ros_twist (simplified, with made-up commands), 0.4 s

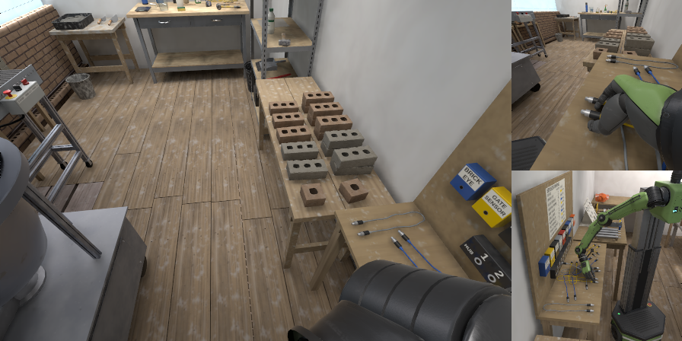R 17 -515 837, 23 47 -85, 89 -46 -2, 15, tips 15 25 124, 15 68 125, 7 43 74, -10 40 66. Base. Head -34 46. Camera 116 -46 1624, 58 -39 -72, -56 -83 0

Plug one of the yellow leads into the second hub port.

twist: {linear: {x: 0.002, y: 0.002, z: -0.007}, angular: {x: -0.03, y: 0.01, z: -0.03}}
gripper: {position: 0.016}
thumb: {thumb_x: 0.000, thumb_y: 0.000, thumb_z: 0.000}
index: {index_x: -0.003, index_y: -0.002, index_z: 0.000}
middle: {middle_x: 0.000, middle_y: 0.000, middle_z: 0.000}
ring: {ring_x: 0.000, ring_y: 0.000, ring_z: 0.000}
cmd_vel: {linear: {x: 0.000, y: 0.000}, angular: {z: 0.000}}
head: {pan: 0.00, tilt: 0.00}
